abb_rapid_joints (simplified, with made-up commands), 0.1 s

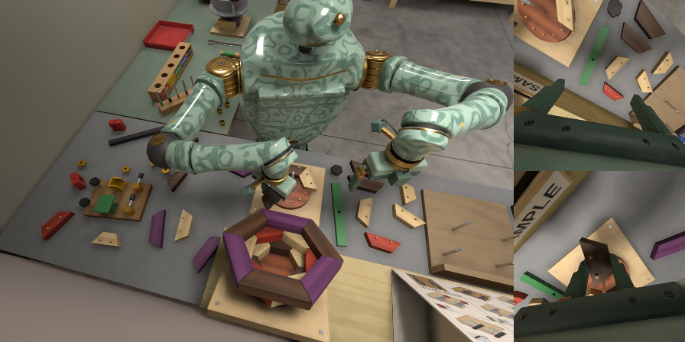R joints 104 33 -77 113 141 -128 -10, 458 -118 127, -1 -1 -100, -69 -73 1, 36. L joints 126 33 -86 97 156 -128 116, 498 137 236, 0 0 -100, -4 100 0, 110. Torso joints 211. Base. Camera 759 -179 790, -50 3 -87, 7 100 -1
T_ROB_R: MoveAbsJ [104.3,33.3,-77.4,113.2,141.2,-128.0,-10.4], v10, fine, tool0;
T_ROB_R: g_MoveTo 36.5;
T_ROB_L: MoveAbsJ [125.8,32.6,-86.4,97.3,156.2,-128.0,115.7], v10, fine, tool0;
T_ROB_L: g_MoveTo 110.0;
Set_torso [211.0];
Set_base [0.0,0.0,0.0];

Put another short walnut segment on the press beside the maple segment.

T_ROB_R: MoveAbsJ [104.5,24.2,-79.5,109.4,137.3,-124.4,-5.6], v400, fine, tool0;
T_ROB_R: g_MoveTo 26.6;
T_ROB_L: MoveAbsJ [125.7,32.6,-86.4,97.4,156.2,-128.0,115.7], v10, fine, tool0;
